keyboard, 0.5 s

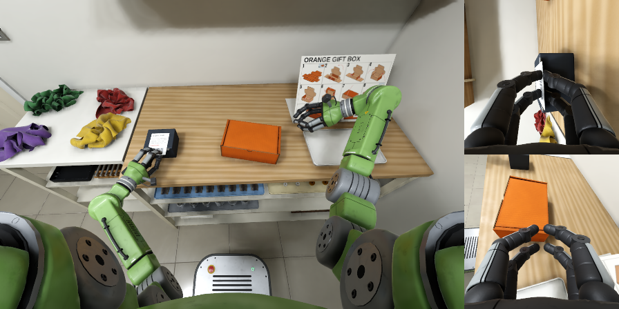R 263 523 511, -75 62 25, 16 -20 97, 6, tips 18 -11 146, 18 11 146, -18 11 147, -18 -11 147. L -308 610 417, 34 18 92, -7 98 -17, 0, tips 18 5 146, 18 -4 145, -18 -4 146, -18 4 143. Base. Head 0 56. Camera 1566, 0 83 56, 100 0 0

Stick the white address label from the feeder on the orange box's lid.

L> a10 r25 s24 middle 0 -2 4 ring 0 -2 -3
